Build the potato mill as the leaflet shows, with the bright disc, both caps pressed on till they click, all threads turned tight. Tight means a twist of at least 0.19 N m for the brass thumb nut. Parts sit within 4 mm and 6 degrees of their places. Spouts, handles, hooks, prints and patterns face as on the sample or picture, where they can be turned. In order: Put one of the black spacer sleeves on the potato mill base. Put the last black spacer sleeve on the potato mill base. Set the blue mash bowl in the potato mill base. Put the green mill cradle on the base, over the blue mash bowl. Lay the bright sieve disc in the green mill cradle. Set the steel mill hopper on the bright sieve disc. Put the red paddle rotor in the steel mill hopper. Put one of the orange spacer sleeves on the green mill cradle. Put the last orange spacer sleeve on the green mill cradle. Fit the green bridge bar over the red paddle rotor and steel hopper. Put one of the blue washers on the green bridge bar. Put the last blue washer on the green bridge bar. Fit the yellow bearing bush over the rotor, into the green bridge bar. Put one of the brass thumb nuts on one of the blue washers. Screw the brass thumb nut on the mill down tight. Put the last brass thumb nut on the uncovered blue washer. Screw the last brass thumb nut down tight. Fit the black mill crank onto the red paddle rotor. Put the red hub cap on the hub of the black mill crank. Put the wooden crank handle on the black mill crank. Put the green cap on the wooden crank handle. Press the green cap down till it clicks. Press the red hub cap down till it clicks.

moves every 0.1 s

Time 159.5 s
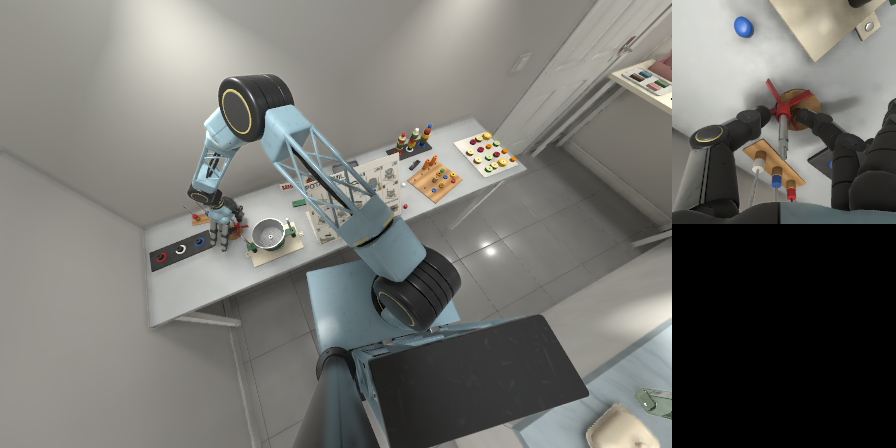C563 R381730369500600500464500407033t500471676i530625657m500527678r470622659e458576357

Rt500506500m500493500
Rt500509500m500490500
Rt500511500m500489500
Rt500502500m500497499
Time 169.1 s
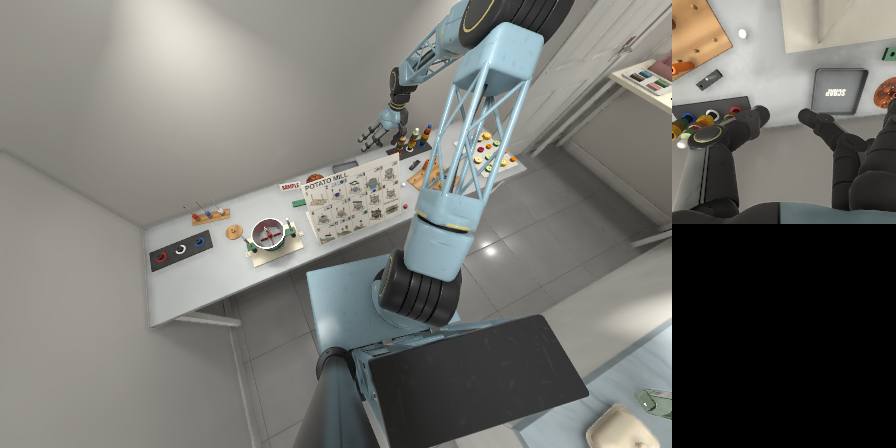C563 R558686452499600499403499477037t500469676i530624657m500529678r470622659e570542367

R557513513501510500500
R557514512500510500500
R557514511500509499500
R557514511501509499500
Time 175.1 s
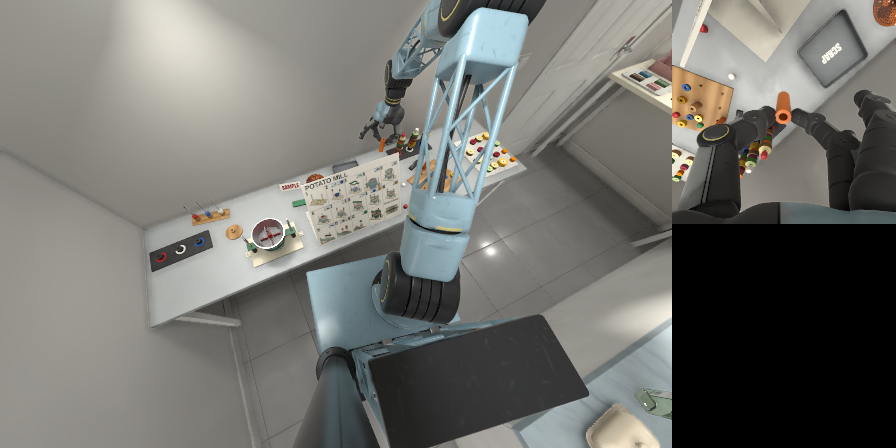C563 R549679450501600501413500549016t500479675i530595676m500518677r470594676e553533363

R443490484499505501500
R443490483500505501500
R444490479500504500500
R446489477500504500500
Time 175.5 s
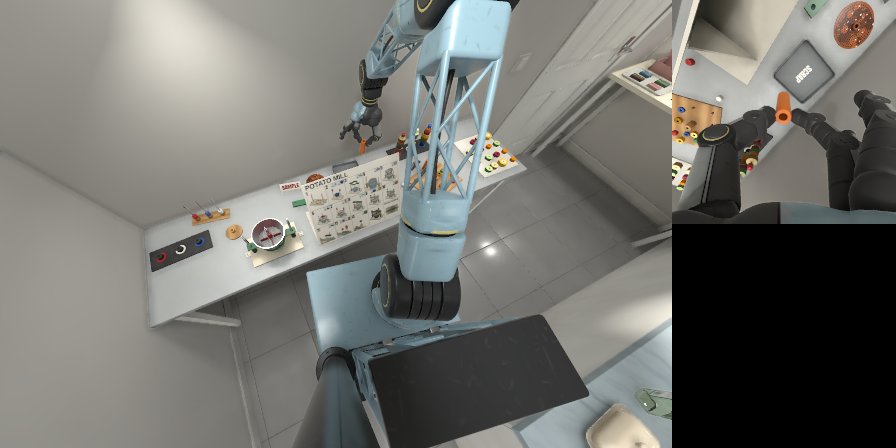C563 R526675443500600500416500555016t500479675i530595676m500518677r470594676e541528358

R447490474499504500500
R448490472499505501500
R449490470499505500500
R450491467500505500500
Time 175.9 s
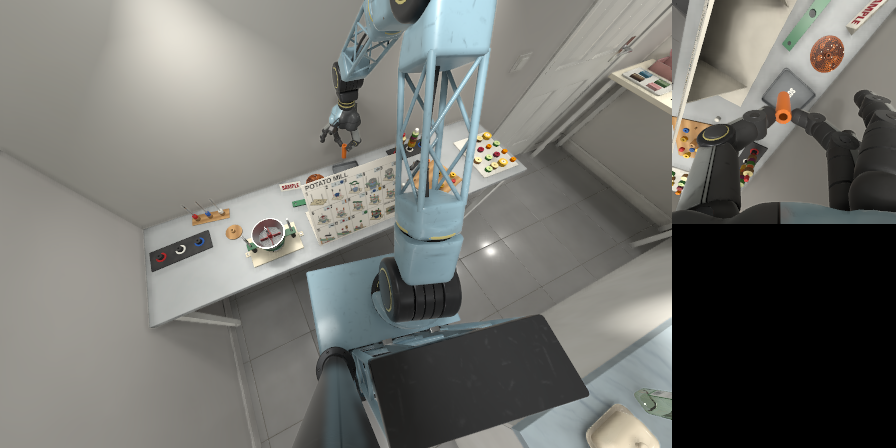C563 R508671433500600500420500559016t500479675i530595676m500518677r470594676e531523351

R452491464500504500500
R454491462500504501500
R456491460499504500500
R456491459499504500500
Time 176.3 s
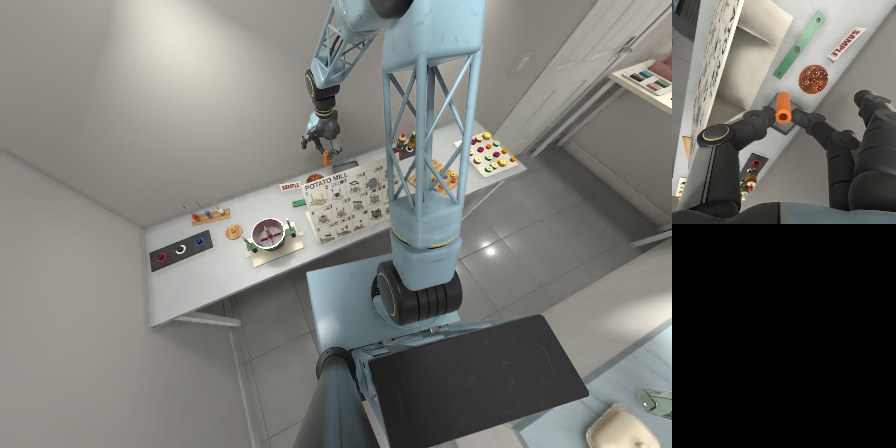C563 R488668419500600500423500564016t500479675i530595676m500518677r470594676e522518342

R456491459499505500500
R457491459500505501500
R457491459500504500500
R457492459499504500500
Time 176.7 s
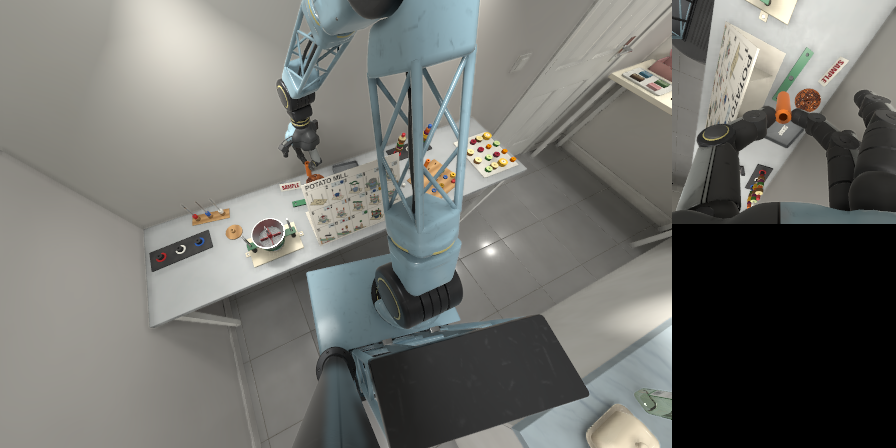C563 R469664400500600500428500570016t500479675i530595676m500518677r470594676e515513332

R456492459499505500500
R457492459499505501500
R457491459500504500500
R457491459500504500500
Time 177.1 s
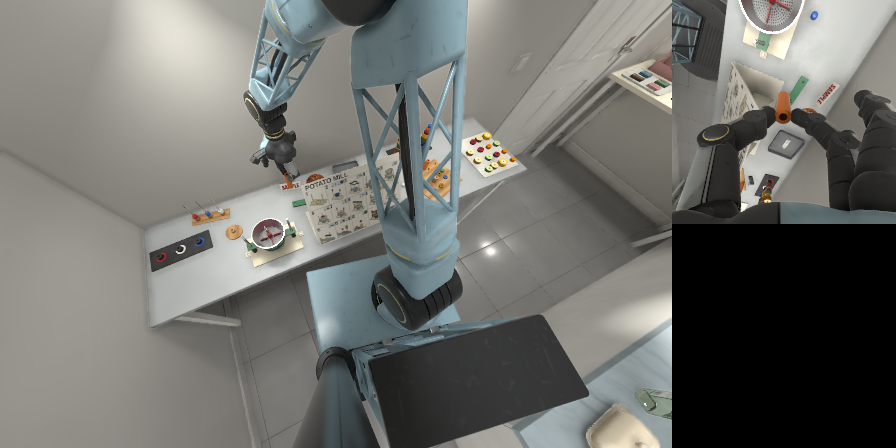C563 R451661384500600500433500574016t500479675i530595676m500518677r470594676e508511324

R456491459500504500500
R457492459499505501500
R457492459499505501500
R457492459499505500500
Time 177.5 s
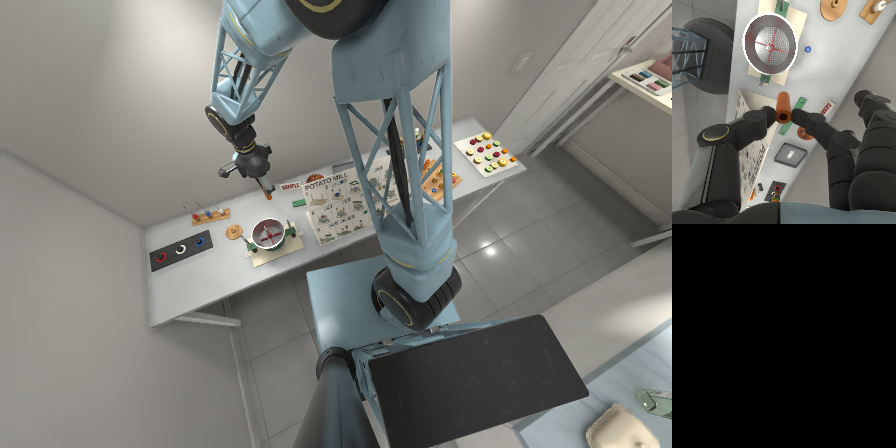C563 R433657367500600500438500579016t500479675i530595676m500518677r470594676e502510317

R456494459500504500500
R457499459500504500500
R457504459500504500500
R460514462499504500500
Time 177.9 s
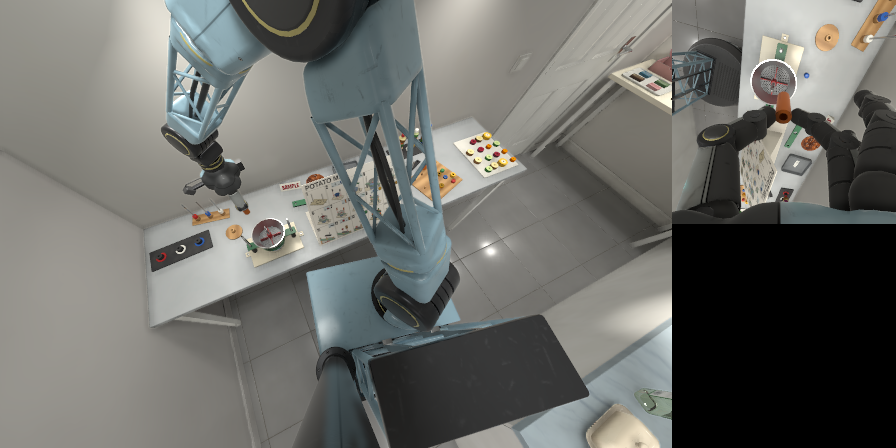C563 R416656351501600500443500582016t500479675i530595676m500518677r470594676e494512312

R466525467499504501500
R476532477500504501500t500509496i500500501m500488496
R488530488500503501500
R496522496
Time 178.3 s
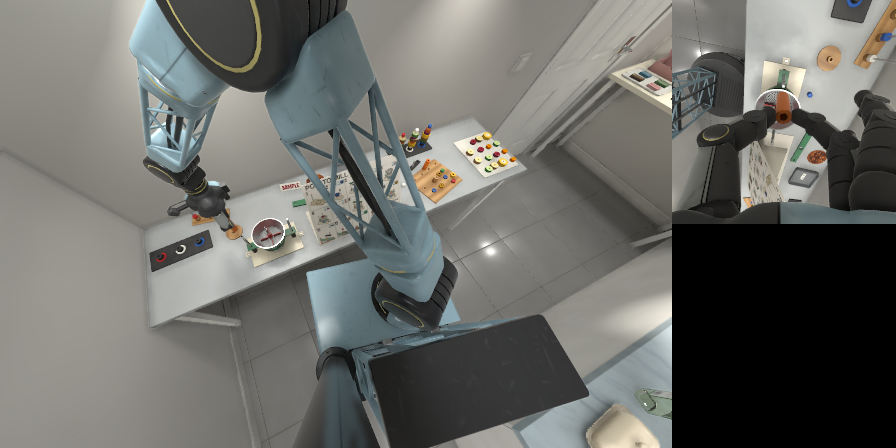C563 R405667341501600500447501585015t500479675i530596676m500518678r470594676e483517312

R500511500
hold
hold
hold
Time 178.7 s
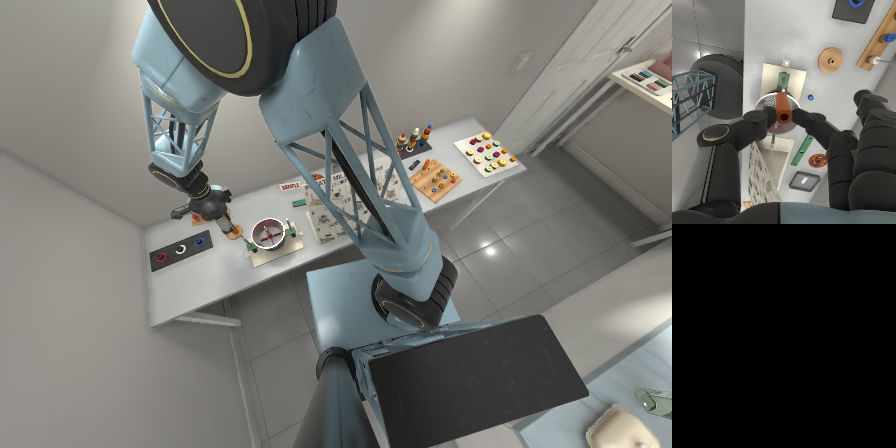C563 R405670341500600499448501585015t500480674i530595677m500518678r470594676e481519313

hold
R502499500
R502499500
hold
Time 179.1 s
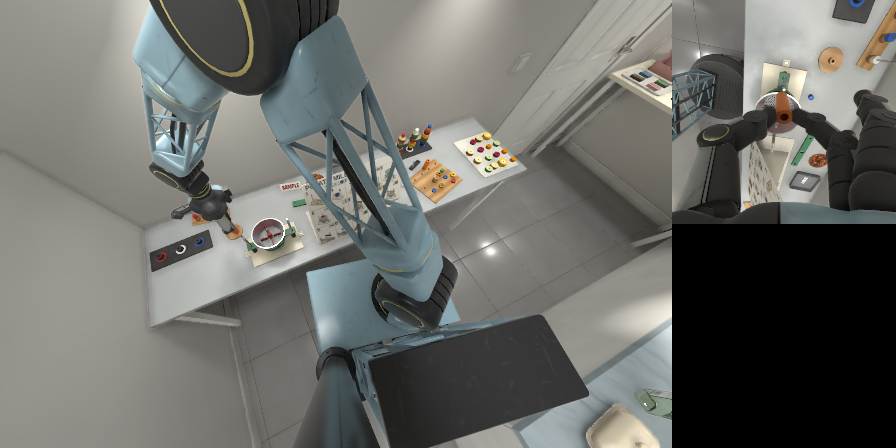C563 R405670341500600499448501585015t500480674i530595677m500518678r470594676e481518313

hold
hold
R502510500503501502500
R503520500505501504500
R503527499505500504500
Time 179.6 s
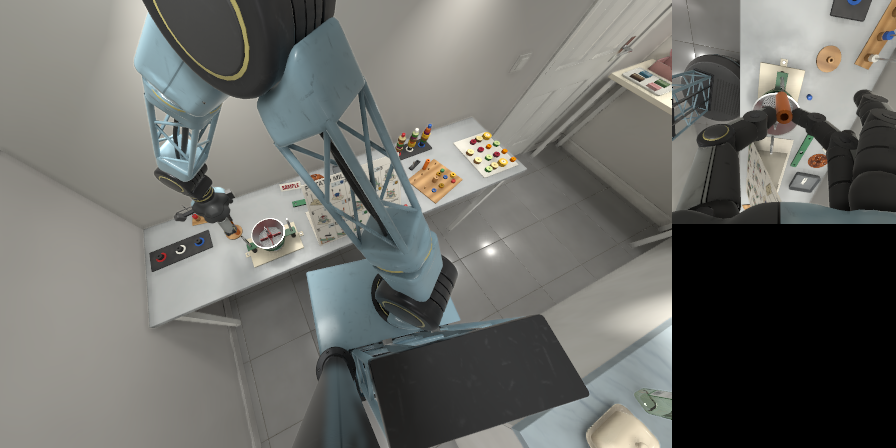C563 R406674341497600502448497586015t500480674i530595677m500518678r470594676e480519312

R501526499503500503500
R501521500
R501516500
R500516500
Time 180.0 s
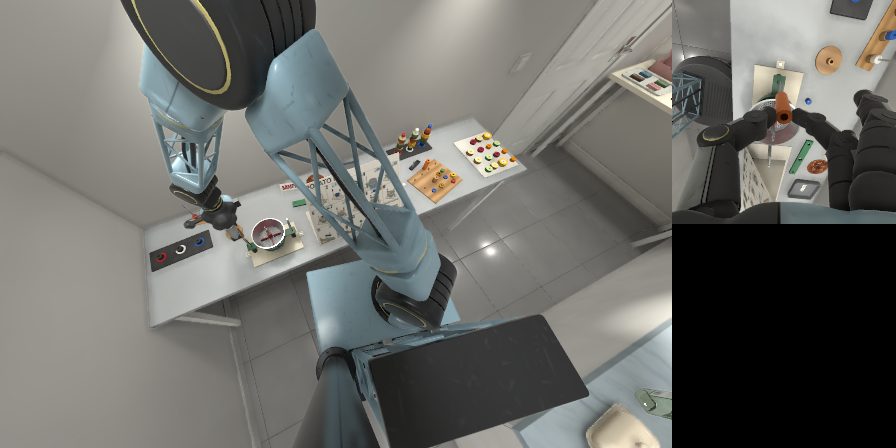C563 R406683341495600505449493585015t500480674i530595677m500518678r470594676e475522313

R500519500
R500517500
R501513500
R501507500
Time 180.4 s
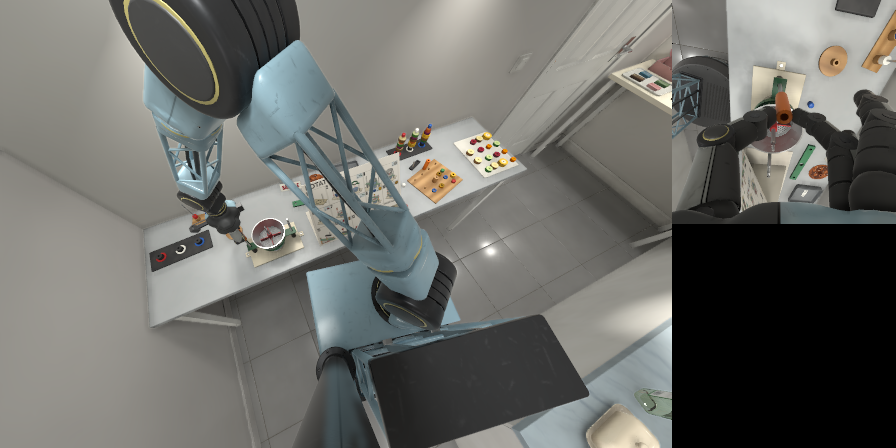C563 R406689341495600505449493585015t500480674i530595677m500518678r470594676e471525314

hold
R500500500
hold
hold
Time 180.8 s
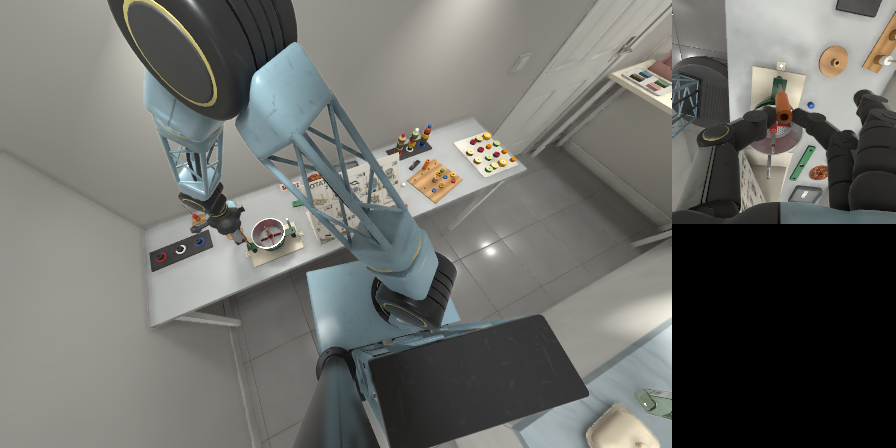C563 R406690341495600505449493585015t500480674i530595677m500518678r470594676e471526314

hold
R500508500
R500517500
R500526500
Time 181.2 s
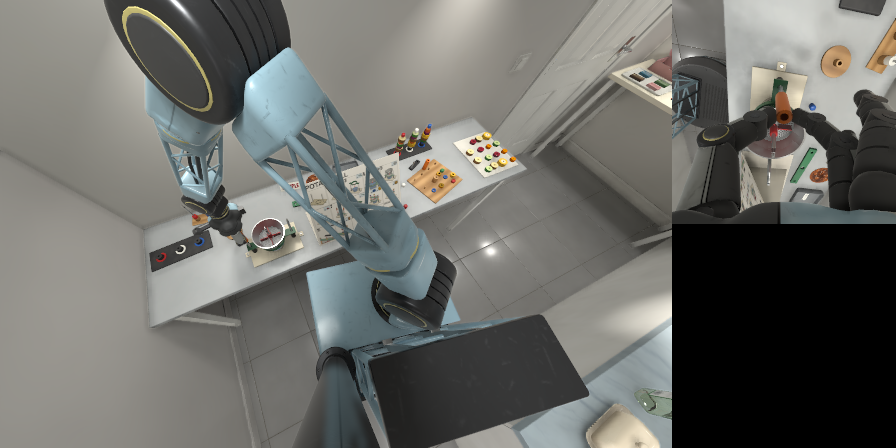C563 R406695341495600505449493585015t500480674i530595677m500518678r470594676e469528315

R500529500t500507498m500486495
R501530500
R500527500
R500520500
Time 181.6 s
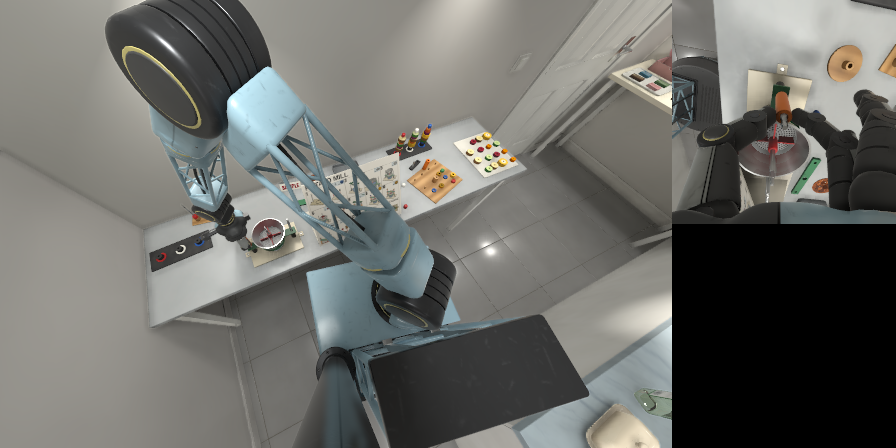C563 R406706341495600505448493585015t500479675i530595677m500518678r470594676e462535318

R501513500
R501506500
hold
hold
hold
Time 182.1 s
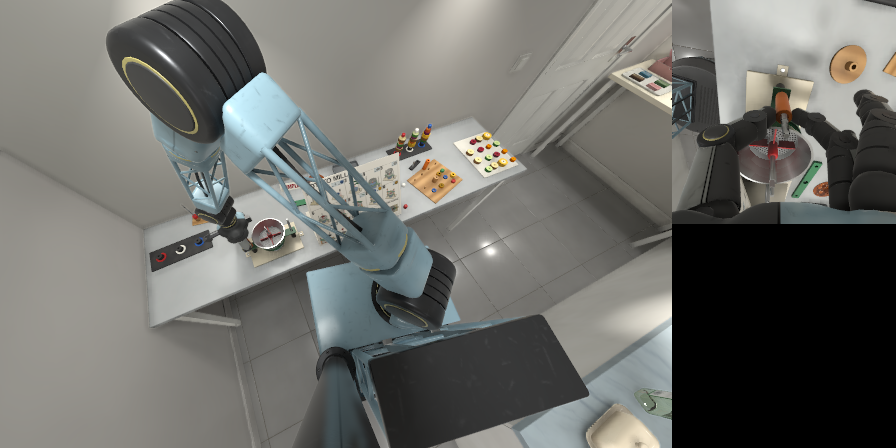C563 R406708341495600505449493585015t500479675i530595677m500518678r470594676e459537318

Rt500504499m500493498
Rt500501500m500499500
Rt500499500m500501500
Rt500499500
Rt500498500m500500499
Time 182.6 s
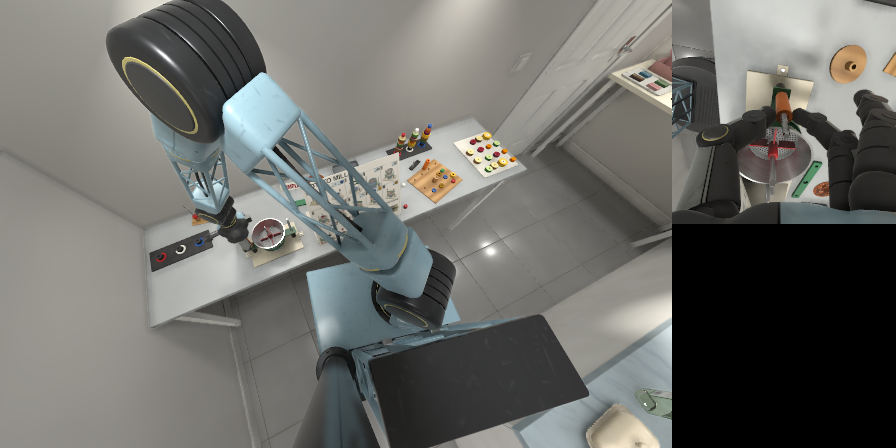C563 R406708341495600505449493585019t500478675i530595677m500520678r470594676e459537318

Rt500498500m500501500
Rt500495500m500504500
Rm500505500
Rt500497500i500502499m500503500r500502499
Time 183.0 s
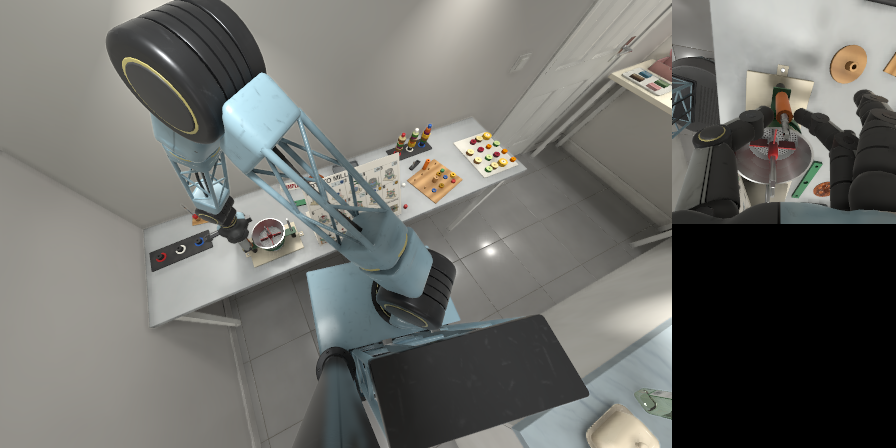C563 R406709341495600505449493585026t500474675i530595677m500524678r470594676e459537318

Ri500515491m500502500r500515492
Ri500521488m500501500r500520489
Ri500522486
Rt500499501i500516489r500514490
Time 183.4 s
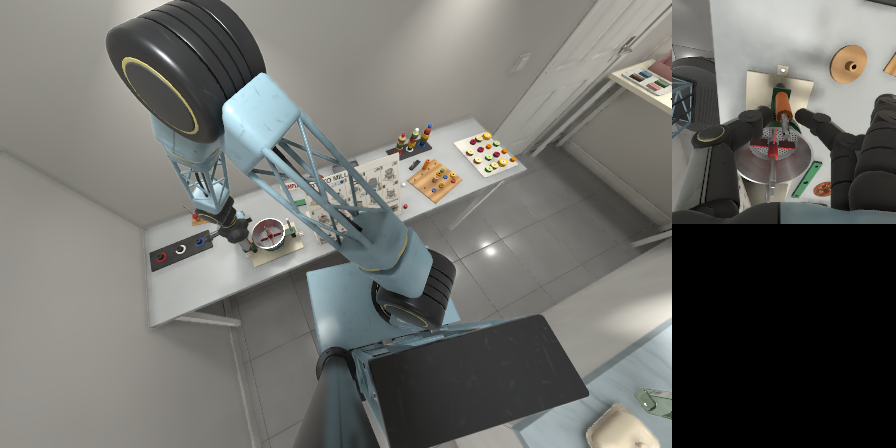C563 R406709341495600505449493585028t500473675i530617664m500525678r470613666e459537318

Ri500507494r500512491
Ri500505496r500510492
R501498500t500498500i500505496m500502500
R501489500t500496500m500504500
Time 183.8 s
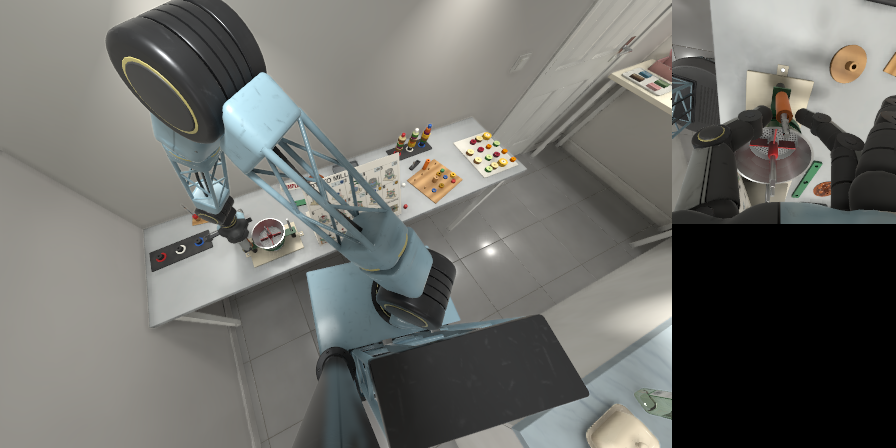C563 R406708341495600505449493585029t500472676i530620661m500525678r470623658e459537318

R502478501i500504496m500504500
R506463503
R513453505
R522450508
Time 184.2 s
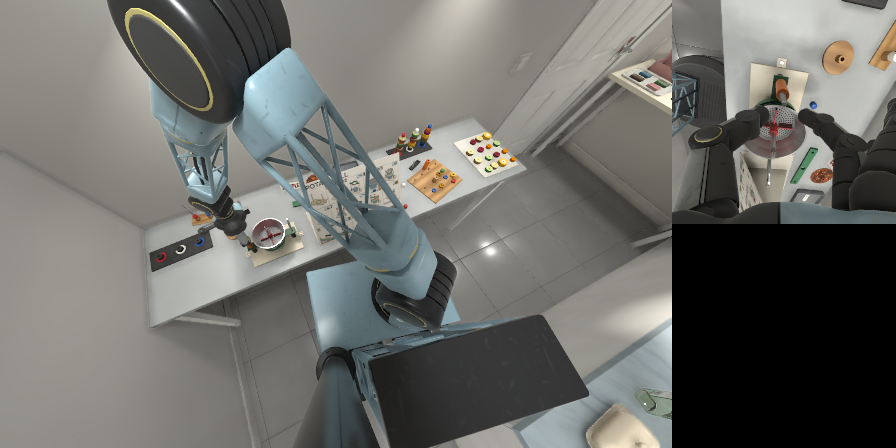C563 R409693342494600505449493585037t500469676i530624657m500529678r470624657e469528316

R532453512499501499500
R541462516
R546470519499501499500
R551480520
